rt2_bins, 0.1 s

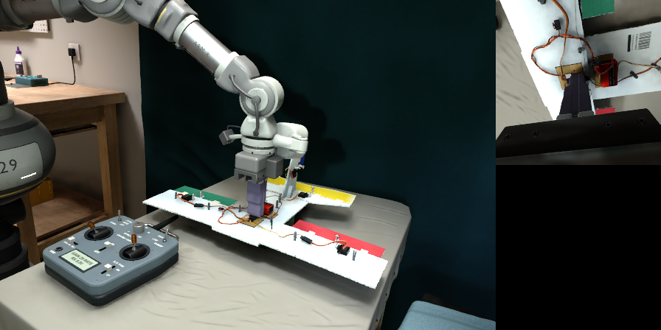R 646 219 92, 0 0 -100, -1 100 0, 0. Camera 970 -357 412, -49 81 -33, 85 53 5

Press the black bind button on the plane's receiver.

0 128 128 127 128 128 128 254
